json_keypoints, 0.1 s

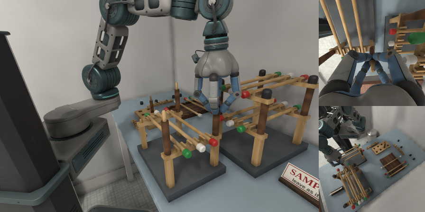R 41 -516 239, -1 -3 -100, -27 -96 3, 13, tips 0 -14 156, 16 0 156, 0 18 156, -15 0 156. Base. Camera -411 -436 431, 91 17 -37, 15 -98 -10
{"arm": {"points": [42.2, -512.6, 359.2, 45.5, -500.3, 238.7, 36.9, -531.7, 239.7], "thumb": [0.0, -13.7, 156.3], "index": [16.3, 0.0, 156.0], "middle": [0.0, 17.9, 156.5], "ring": [-15.4, 0.0, 156.4]}, "base": [0.0, 0.0, 0.000]}

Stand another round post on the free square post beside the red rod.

{"arm": {"points": [43.2, -513.2, 353.1, 45.1, -506.3, 232.9, 39.8, -525.5, 233.3], "thumb": [0.0, -3.7, 151.3], "index": [0.7, 0.0, 147.0], "middle": [-1.5, 0.9, 147.5], "ring": [1.1, 0.0, 146.8]}, "base": [0.1, 0.0, 0.000]}
